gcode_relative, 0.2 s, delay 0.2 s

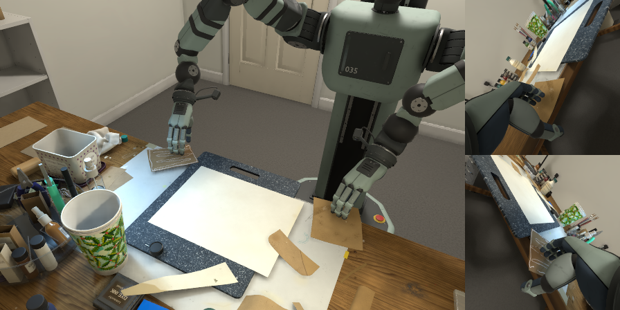R 473 -383 773, 14 5 -99, 93 34 15, 65, tips 13 1 105, 18 78 105, 4 77 105, -10 79 102. L 476 70 771, 16 -5 -99, -92 35 -17, 64, tips 13 -2 104, 18 -78 105, 3 -78 105, -10 -79 102. Camera 1060 101 1307, -69 -39 -60, -49 87 1

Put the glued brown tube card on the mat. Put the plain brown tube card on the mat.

T1 G91 G1 X-0.2 Y3.1 Z-1.7 A1.9 B-5.3 C-0.1 S50.2
T1 M100 (thumb) 0.0 3.0 0.0
T1 M100 (index) 0.0 -3.1 0.0
T1 M100 (middle) 0.0 -3.1 0.0
T1 M100 (ring) 0.0 -3.2 0.0
T2 G91 G1 X-0.3 Y-2.5 Z-1.5 A-2.2 B-5.1 C0.0 S47.9
T2 M100 (thumb) 0.0 -2.6 0.0
T2 M100 (index) 0.0 3.5 0.0
T2 M100 (middle) 0.0 3.1 0.0
T2 M100 (ring) 0.0 3.2 0.0
